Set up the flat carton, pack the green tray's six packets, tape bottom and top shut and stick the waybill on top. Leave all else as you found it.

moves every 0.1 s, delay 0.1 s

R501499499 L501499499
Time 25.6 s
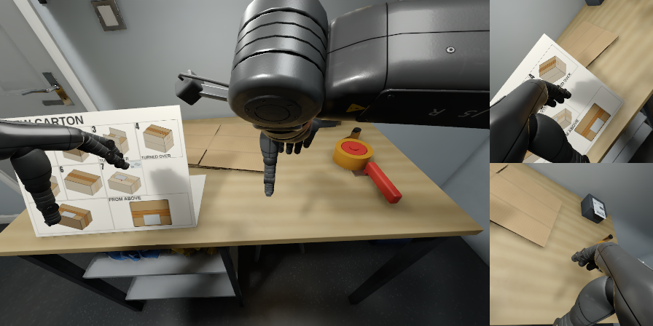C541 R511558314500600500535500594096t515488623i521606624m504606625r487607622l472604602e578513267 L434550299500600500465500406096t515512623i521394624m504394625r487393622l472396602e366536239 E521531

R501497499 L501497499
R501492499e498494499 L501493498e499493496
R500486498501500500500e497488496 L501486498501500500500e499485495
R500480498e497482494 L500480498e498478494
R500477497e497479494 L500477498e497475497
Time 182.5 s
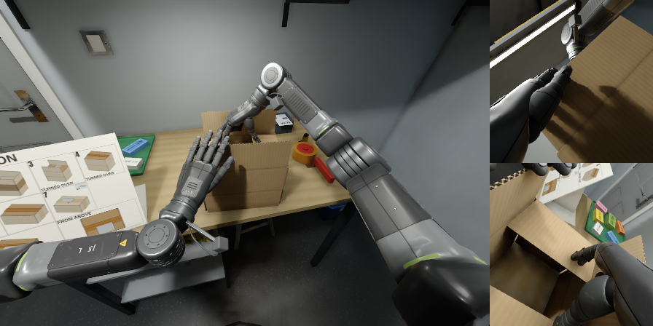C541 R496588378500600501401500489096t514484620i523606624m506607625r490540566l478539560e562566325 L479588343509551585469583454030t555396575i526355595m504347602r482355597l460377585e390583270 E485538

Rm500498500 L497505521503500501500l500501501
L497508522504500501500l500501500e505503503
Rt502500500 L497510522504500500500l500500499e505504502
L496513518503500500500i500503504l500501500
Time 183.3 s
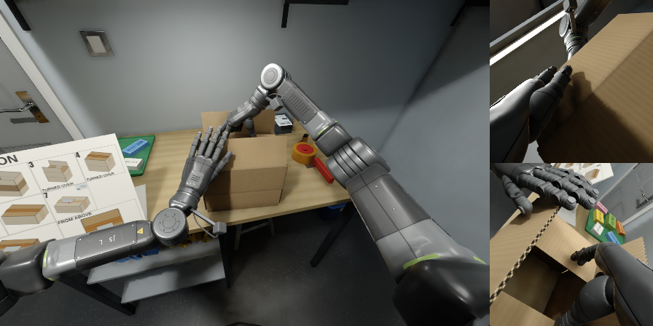C541 R496589378500600501401500489096t513484620i523606624m507606625r490540566l478539560e561566325 L476594355509543590468587462032t555396575i526353592m504346601r482354597l460376583e392587269 E485538

L494519487493500499500l500502503
Rm499500500 L496516486490500499500i500505506m500501501l500503504e493497495
L499514487487500499500i500506505r500502503l500503503e494493499
Rm498500500 L500511488485500498500i499505505m501503504r500503504e495489502
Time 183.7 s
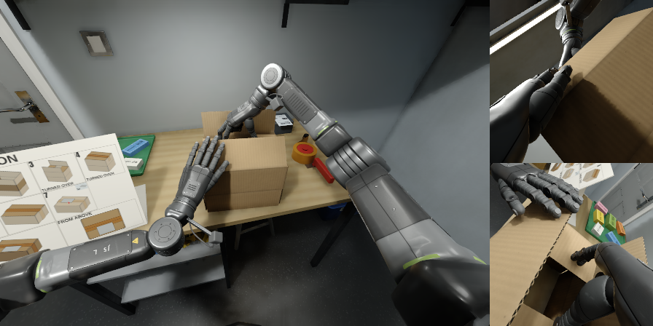C541 R496588378500600501401500489096t515483620i523606624m507606625r490540566l478539560e561566325 L475600350509550586469583454031t555396575i527357597m504345599r482353595l460377585e389587267 E485538

L500507490482500498500r500504504
Rm498501500 L500505491480499498500i499505505m501503504r500502502
L501505491479499498500i499505504m500504504r500503503l501500500
L501505491479500498500i499504504r500504504l501499499
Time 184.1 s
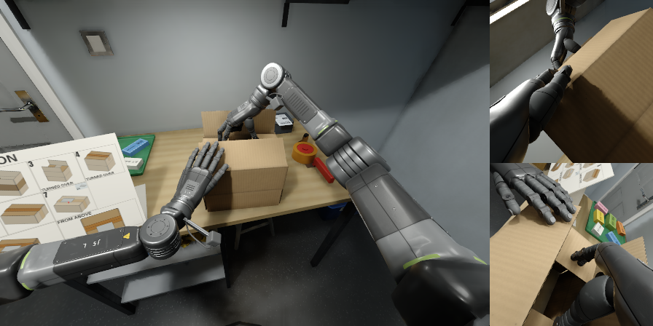C541 R496588378500600501401500489096t515483620i523606624m506606625r490540566l478539560e561566325 L475602346511567573472573437030t555396575i527358598m505345600r482354596l460379586e388581269 E485538

L501504492480500499500i499505505m500504504
L501504493483501499500r500503504l500499499
R502498500 L502506494486501500500m500503504r501504504e501483507
R505482502t501500500 L503507495488501500500m501503504r501503504e502485507
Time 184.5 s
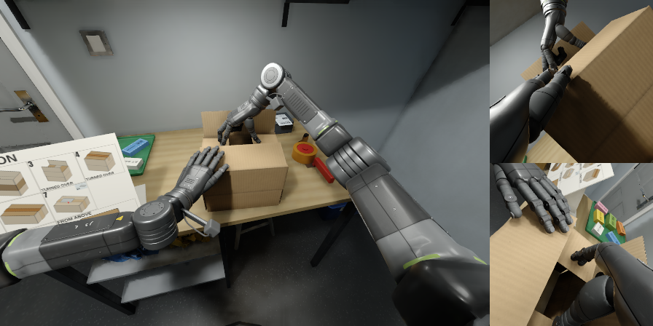C541 R496588378500600501401500489096t516483620i523606624m506607625r490540566l478539560e561566325 L475603344513581558473559424029t555396575i526359598m504347602r482356598l460378585e387575270 E485538

R508464504t500501501m500500501 L504508495489501501500i501504504m501502503r501502502
R508457507500504500500t499503502 L504507495490501501500r501501502
R507461509500508500500t499504503m501499500 L504507495490501501500t499499500i502503504r501500500
R505470513500514500500t499503502 Li503503504m501501501
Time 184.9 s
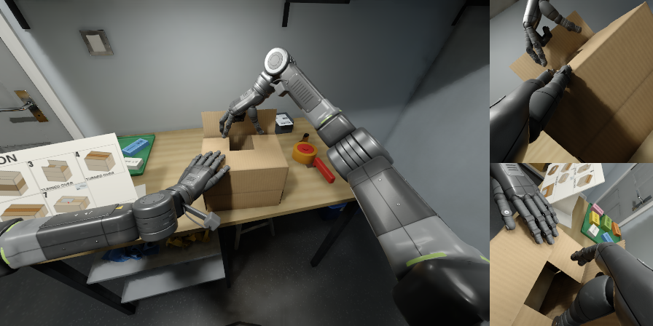C541 R499578380500600501400500490096t516485621i523606624m506607626r490540566l478539560e560559326 L476605342514587547473549417028t555396574i525358598m504348604r482357599l460377585e388571272 E485538

R503477515500518500500 L503507497t500500501i503503504r502501501
R502481517500520500500 Lt501501501i504503503
R502483516500520500500 Lt502501501m502503503
R502482516500520500500 Lt500500501m502502502
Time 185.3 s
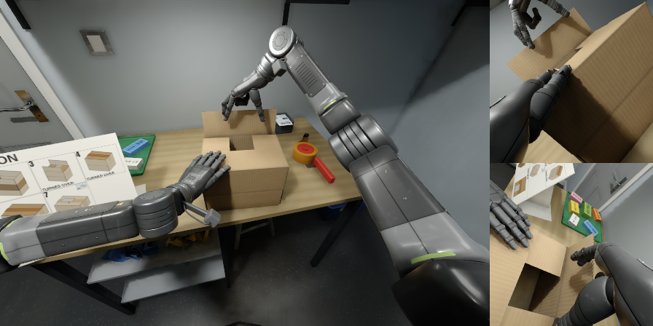C541 R500568386500600500401500512096t516488623i523606624m506606626r490540566l478539560e559552326 L477605342514588544473547416029t555395574i525356597m504346601r482355597l460377585e388570273 E485538

R502483516501520500500 L502506497496502502500t502501501i504503504
R502488515501519500500m499501500 Lm502503503
R502496512501516500500e502495500 Li504504505r502503503
R501507507501510500500e506502500 Lt503502501i503502503
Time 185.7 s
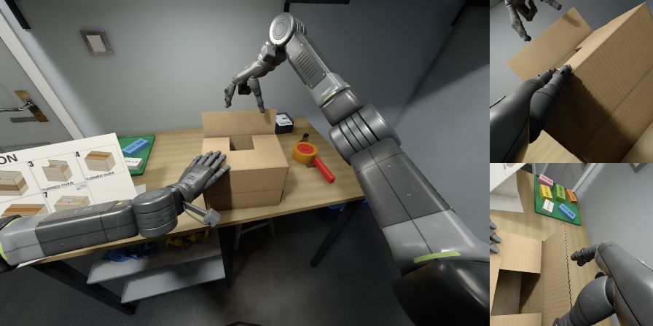C541 R500562392501600500408501538096t516488623i523606624m506606625r490540566l478539560e558548326 L476605342514589544473546415030t555396574i527356596m504346601r482354597l460377585e388570273 E485538

R502517504500505500500 Lt502502501i503503503m501503504
R501527501500502500500 Li502504504
R501528500 Lm501504504
R501520499 Lt500501501i501504504r502503504
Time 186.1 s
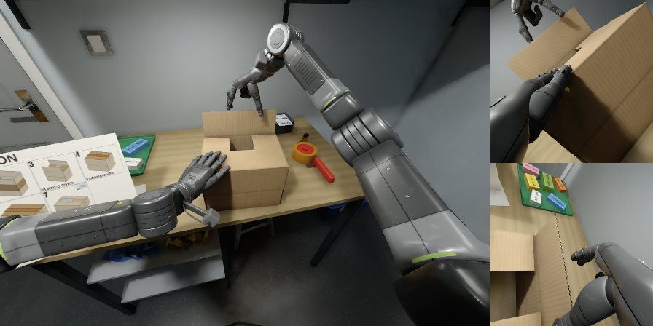C541 R500570394501600500412501547096t515488623i523606624m506606626r490540566l478539560e561553326 L476605342514589544473546416030t555396574i528356597m504346602r482355597l460377585e388570273 E485538

Lt501501501
Lt500500501i501503502m502503504
L502508497496501502500m502504504r501502502
Lt501500501i501503501m502503504
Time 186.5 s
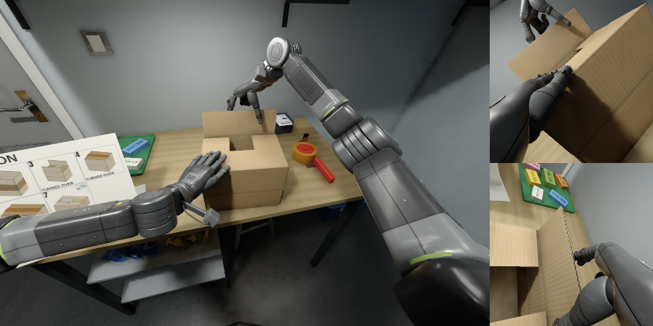C541 R500573394501600501412500547096t515488623i523606624m506606626r490540566l478539560e562555326 L476605342515588544473547416029t555396575i527357598m504347602r483356598l460377585e388570273 E485538

R501499495 Lm502503503
R502499485 Li501502501
R503500479 Lt503502501i500504502
R504500478 Lt502501501i500504503
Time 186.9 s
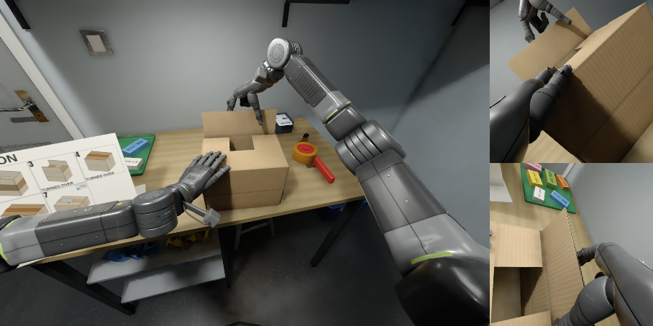C541 R501573391501600501412500547096t515488623i523606624m506606626r490540566l478539560e564556325 L477605342515589544473546416029t555396574i528356596m504346601r483355597l460377585e388570273 E485538

R503501480
R503502482499499500500i501499501 Li500502502
R502503484 Lt502502501i500503503
R502503484i502498501 Li500502502
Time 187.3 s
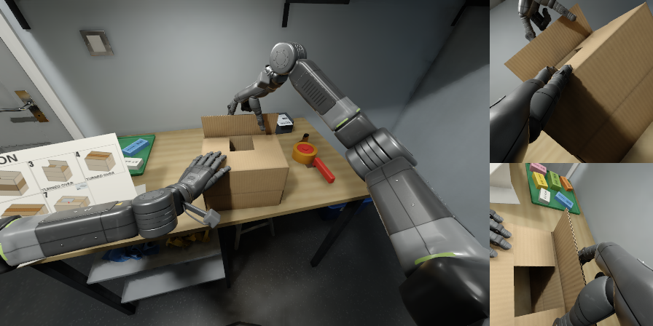C541 R502574383500600500412500547096t515488623i522607624m506606626r490540566l478539560e571560324 L477605342514589544473546416029t556396574i528357595m504346601r483355597l460377585e388570273 E485538

R502503484i503498501 Lt501501501i499503504
R502505484 Li499501503m501503505
R502507484i504495502 Lt502501501i499502504r500503503
R501508484i505494503 Lt500501502i499503504
